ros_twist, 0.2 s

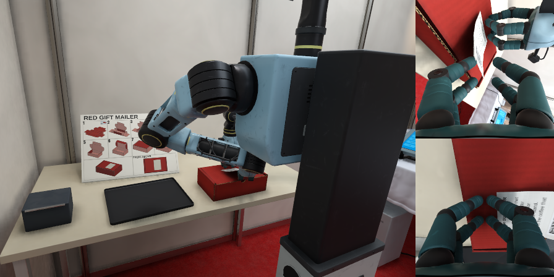R 444 -37 870, 1 0 -100, -100 1 -1, 4, tips 18 -10 131, 19 10 131, -19 10 131, -19 -10 131. L 309 -32 911, 79 -39 -47, 42 -21 88, 23, tips 18 19 131, 19 -20 131, -19 -19 131, -19 19 131. Base. Camera -403 460 1273, 87 -40 -28, -41 -91 4

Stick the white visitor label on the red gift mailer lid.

right_twist: {linear: {x: -0.002, y: 0.005, z: 0.033}, angular: {x: 0.02, y: 0.00, z: 0.04}}
right_gripper: {position: 0.014}
right_thumb: {thumb_x: 0.000, thumb_y: 0.000, thumb_z: 0.000}
right_index: {index_x: 0.000, index_y: 0.000, index_z: 0.000}
right_middle: {middle_x: 0.000, middle_y: 0.000, middle_z: 0.000}
right_ring: {ring_x: 0.000, ring_y: 0.000, ring_z: 0.000}
left_twist: {linear: {x: 0.000, y: 0.000, z: 0.000}, angular: {x: 0.00, y: 0.00, z: 0.00}}
left_gripper: {position: 0.022}
left_thumb: {thumb_x: 0.000, thumb_y: 0.000, thumb_z: 0.000}
left_index: {index_x: 0.000, index_y: 0.000, index_z: 0.000}
left_middle: {middle_x: 0.000, middle_y: 0.000, middle_z: 0.000}
left_ring: {ring_x: 0.000, ring_y: 0.000, ring_z: 0.000}
cmd_vel: {linear: {x: 0.000, y: 0.000}, angular: {z: 0.00}}
